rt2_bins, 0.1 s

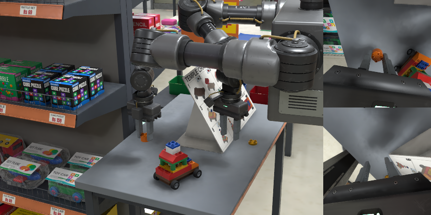R 280 -60 100, 0 0 -100, 88 -48 0, 43. L 559 5 90, 1 0 -100, -96 29 -1, 31. Base. Camera -15 1354 788, 33 -87 -38, -94 -34 -4

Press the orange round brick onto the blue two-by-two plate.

0 128 128 128 128 128 128 156 112 133 137 128 128 140 255 128 128 128
